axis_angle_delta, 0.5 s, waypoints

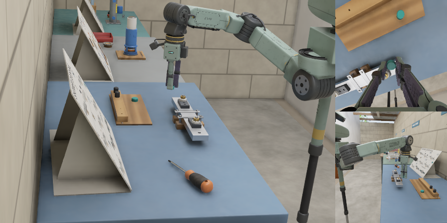R 690 -139 102, 1 -1 -100, -40 -92 0, 22. Base. Camera 1055 1682 681, -18 -92 -35, -98 17 7

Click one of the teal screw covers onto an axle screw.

position: -3.6 3.7 -0.2; rotation: 0.68 0.73 -0.07 0.7; gripper: 0.0
base: 0.0 0.0 0.0
